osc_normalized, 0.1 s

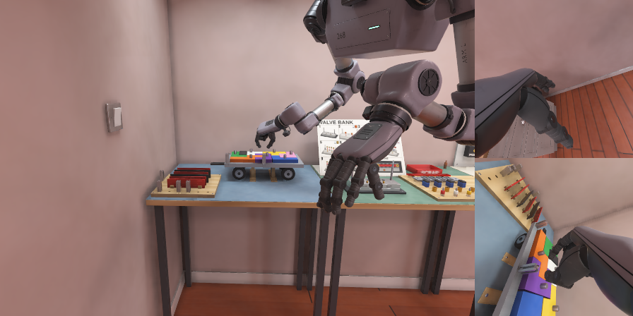R 134 -461 159, -17 -49 -85, 81 -57 16, 12, tips 15 27 124, 22 65 126, 5 43 74, -11 40 66, -27 38 59. L 340 301 222, -1 9 -100, -100 4 2, 96, tips 15 12 123, 26 -105 124, 5 -106 125, -16 -106 122, -40 -102 103. Base. Camera 702 661 415, -35 -90 -24, -93 36 0

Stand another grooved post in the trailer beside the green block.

[0.053, 0.003, 0.079, 0.001, -0.001, 0.056, 0.75, 0.000, 0.000, 0.000, 0.000, 0.000, 0.000, 0.000, 0.000, 0.000, 0.000, 0.000, 0.000, 0.000, 0.000, 0.000, 0.000, 0.000, 0.000, 0.000, 0.000, 0.000, -1.00, 0.000, 0.000, 0.000, 0.000, 0.000, 0.000, 0.000, 0.000, 0.000, 0.000, 0.000, 0.000, 0.000, 0.000, 0.000, 0.000, 0.000, 0.000]
